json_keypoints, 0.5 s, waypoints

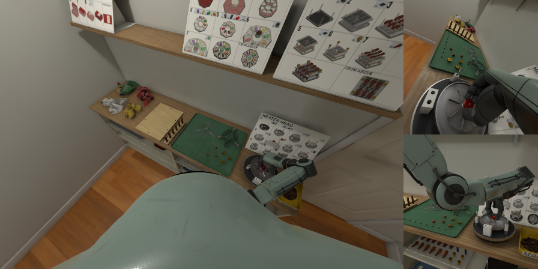R 374 -437 970, 0 0 -100, 88 48 0, 20, tips 19 35 148, 31 73 150, 8 74 149, -13 49 78. Base. Camera 101 -8 1807, 56 -5 -83, -10 -100 0
{"arm": {"points": [374.5, -437.5, 1090.0, 356.7, -446.4, 970.0, 391.4, -427.6, 970.0], "thumb": [18.9, 34.6, 148.4], "index": [31.1, 73.0, 150.1], "middle": [8.0, 73.5, 149.5], "ring": [-13.3, 48.6, 77.8]}, "base": [0.0, 0.0, 0.000]}

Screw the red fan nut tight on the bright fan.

{"arm": {"points": [373.5, -437.4, 1090.1, 361.7, -434.5, 970.1, 385.0, -439.6, 970.1], "thumb": [20.6, 47.9, 145.3], "index": [30.1, 64.0, 148.1], "middle": [8.1, 66.5, 147.3], "ring": [-13.3, 49.4, 71.2]}, "base": [0.2, 0.1, 0.000]}
